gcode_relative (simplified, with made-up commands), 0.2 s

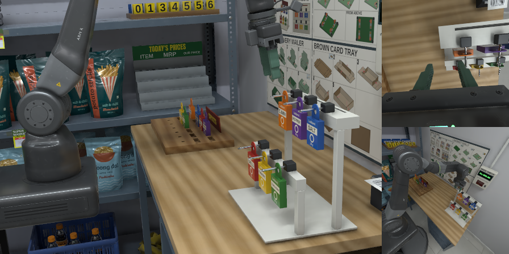R 627 -156 314, 16 0 -99, -2 -100 0, 48. Base. Camera 199 -1248 504, 19 95 -27, 98 -21 -6

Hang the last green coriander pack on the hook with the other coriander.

G91 G1 X-9.0 Y46.6 Z1.5
